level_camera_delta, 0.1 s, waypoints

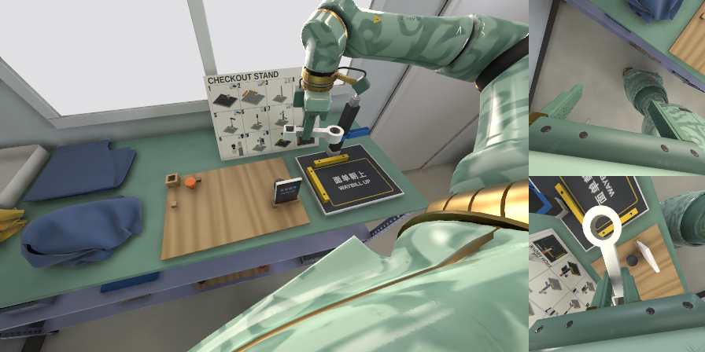R 109 296 373, 0 100 0, -7 0 -100, 17. L -411 184 -99, 0 100 0, 86 0 51, 110. Base. Head -30 52. Camera 530, 0 79 61, 100 0 0

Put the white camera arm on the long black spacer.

R543476523500534499483 L500500500 B500501500 E503500
